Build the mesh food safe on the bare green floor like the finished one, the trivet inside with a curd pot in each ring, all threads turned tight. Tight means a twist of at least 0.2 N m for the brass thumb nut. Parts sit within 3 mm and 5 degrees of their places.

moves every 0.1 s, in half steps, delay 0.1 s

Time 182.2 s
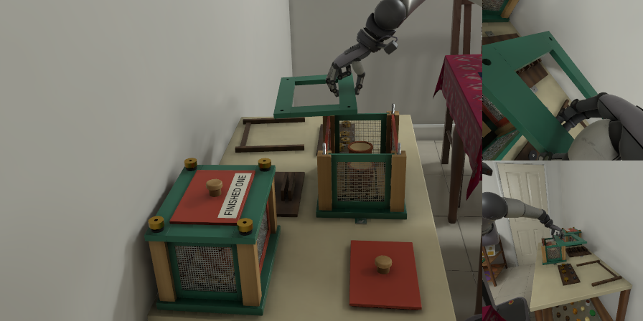C526 R554616569500600501401500516032t512517604i520561605m505562605r491536547e627561621

R565494379
R564494380500502500500
R561496389t504528491r500501499
R555498402500502500500e458468426
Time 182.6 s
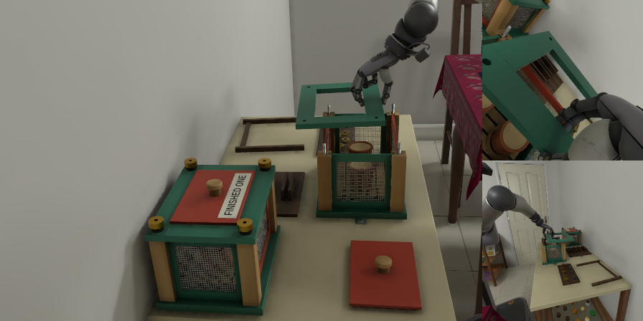C526 R564615548500600500402499518032t512517604i520561605m505562605r491536547e619553610

R541504428
R523510457
R511510481
hold
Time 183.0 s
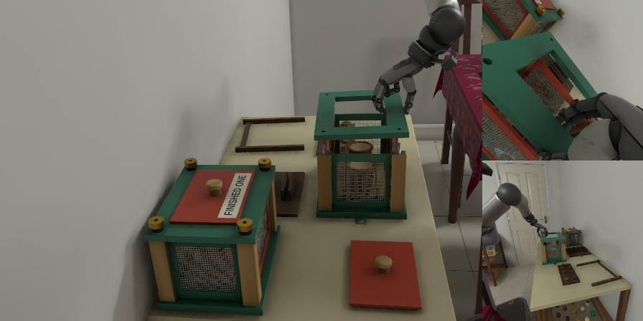C526 R572616534500600500402500519032t513517604i520561605m506562605r491536546e613548600

hold
hold
R499504498501502504500
R499510498502502506500
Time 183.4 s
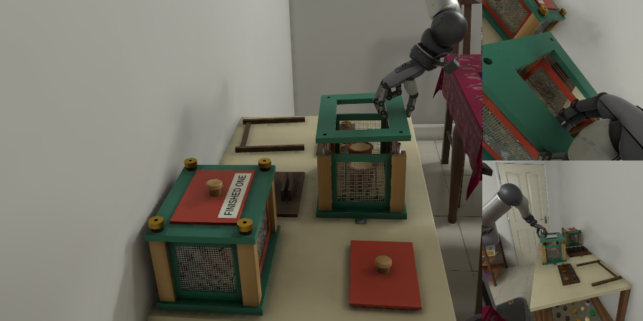C526 R572617533500600500402500519032t513517604i520561605m506562605r491537546e612548599

R499518498502502506500
R500518497
R502520499
R502518499
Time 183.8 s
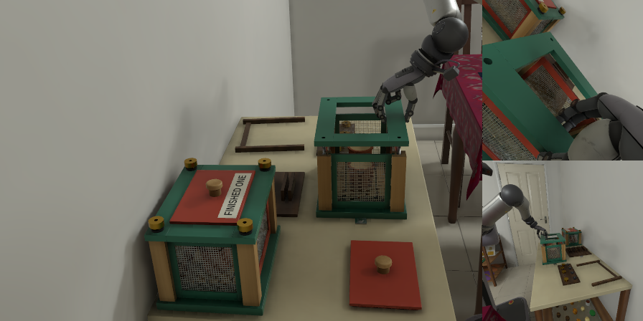C526 R572620533497600501402497520032t513517604i520561605m506562605r491537546e611549598

R502514499
hold
hold
hold
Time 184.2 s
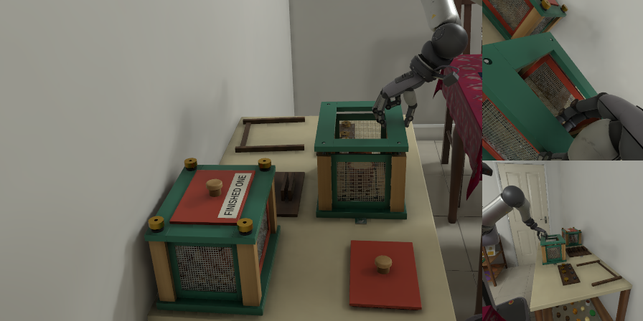C526 R572623534497600501402497520032t513517604i520561605m506562605r491537546e610550597

R503506498
R503514498
R503518498
R502514499
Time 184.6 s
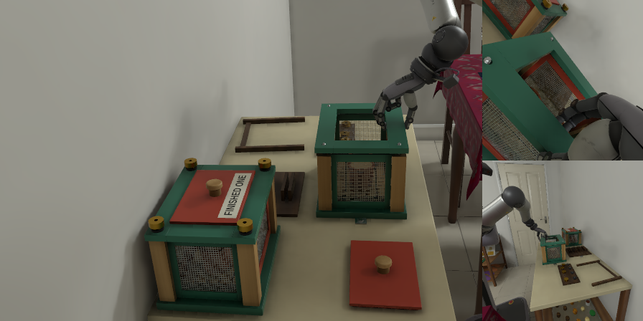C526 R572625534497600501402497520032t513517604i520561605m506562605r491537546e609551597

hold
R502502499
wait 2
R502500499500500500500t503522494i499489498m499489497
Rt501507499i500496499m500496499
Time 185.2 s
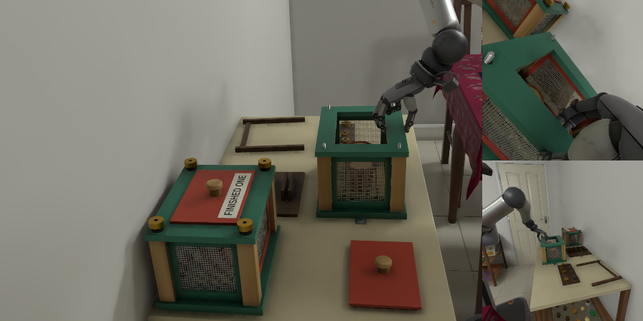C526 R572626534498600501402497520033t513516604i520562605m505562605r491537546e609551597

Rt500499500i500501500m500501500
Rt500498500i500502500m500502500
R500500497t500497500i500503500m500503500
Rt500496500i500504500m500504500
Rt500494500i500505500m500505500r500499504
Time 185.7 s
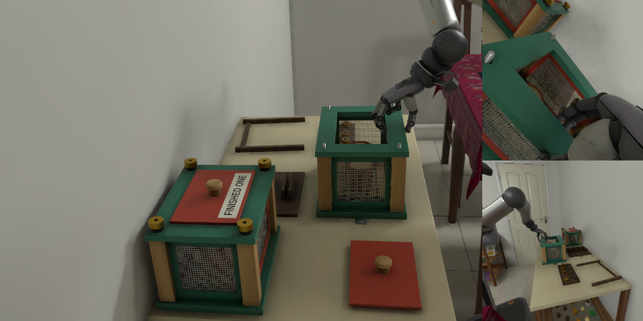C526 R572626534497600501402497520040t513513604i521565605m505566605r491537546e609551596

Rt500496500m500503500
Rt500499500r500499504
Rr500499504
R502496499i499500500r501499504
